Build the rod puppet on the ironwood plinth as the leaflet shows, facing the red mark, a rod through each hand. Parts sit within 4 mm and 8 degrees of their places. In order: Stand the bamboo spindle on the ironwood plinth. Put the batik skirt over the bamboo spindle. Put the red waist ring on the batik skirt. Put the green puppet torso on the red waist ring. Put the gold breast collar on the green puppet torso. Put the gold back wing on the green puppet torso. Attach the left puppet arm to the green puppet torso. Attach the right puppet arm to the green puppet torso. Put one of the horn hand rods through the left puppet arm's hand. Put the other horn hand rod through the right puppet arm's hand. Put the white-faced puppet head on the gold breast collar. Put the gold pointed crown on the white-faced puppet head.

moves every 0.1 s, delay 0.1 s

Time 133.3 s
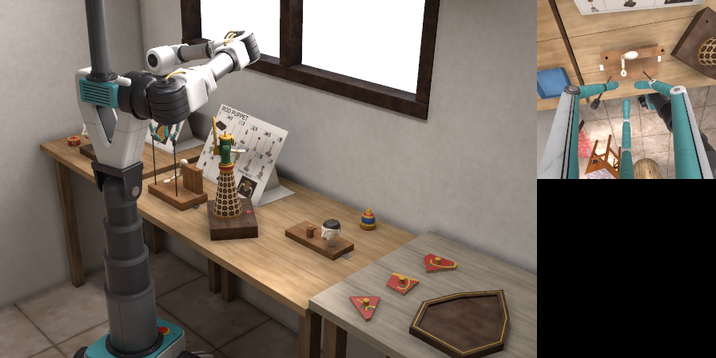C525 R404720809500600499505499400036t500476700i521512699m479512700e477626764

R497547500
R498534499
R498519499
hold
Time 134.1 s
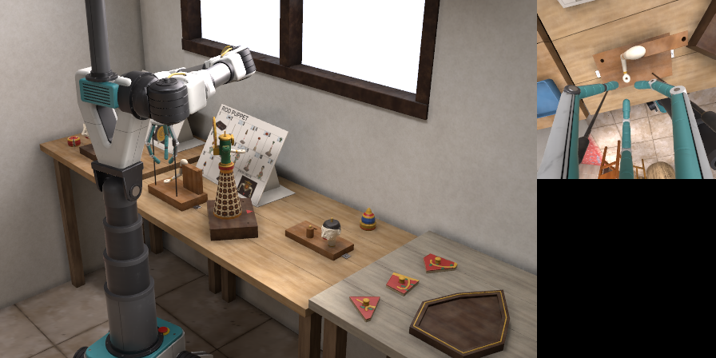C525 R402740810500600499498499400036t500476700i521512699m479512700e474637767

R500521499
R500532499
R499536500
R499537500
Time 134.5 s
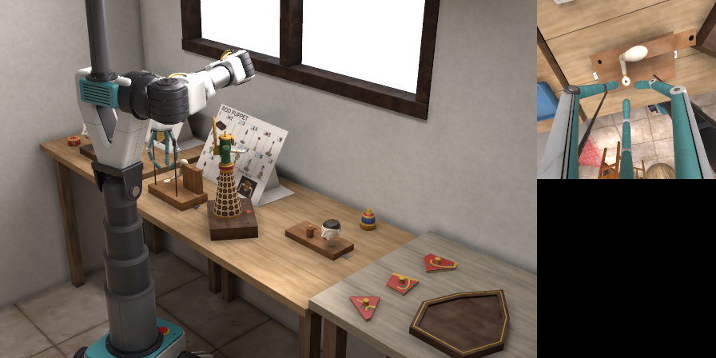C525 R403747810500600499498499400036t500476700i521512699m479512700e473641767

R499536499
R499530499
R498524499
R498513500
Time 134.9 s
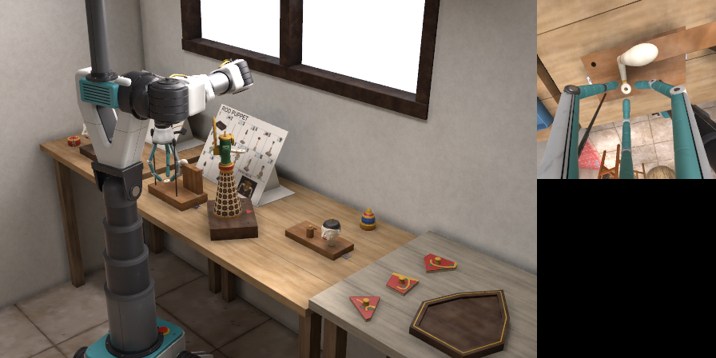C525 R403759809500600499498499400036t500476700i521512699m479512700e472648767

R498506500
R499501500
hold
hold
Rt500507500i492495499m509495499
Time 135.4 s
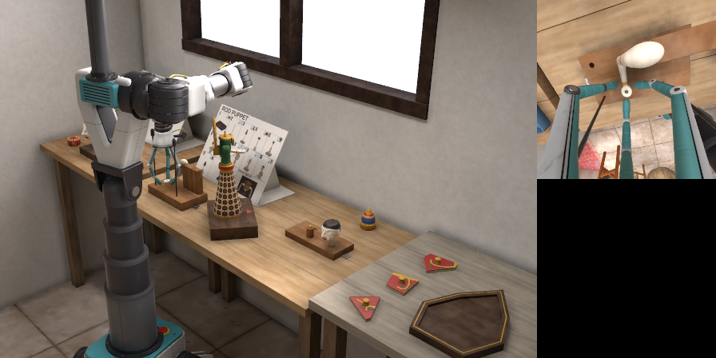C525 R403761810500600499498499400036t500476700i521512699m479512700e471651768

hold
Rt500507500i492495499m509495499
R499499500500499500500t500508499i492496499m509495498
Rt500508499i492496499m510495497
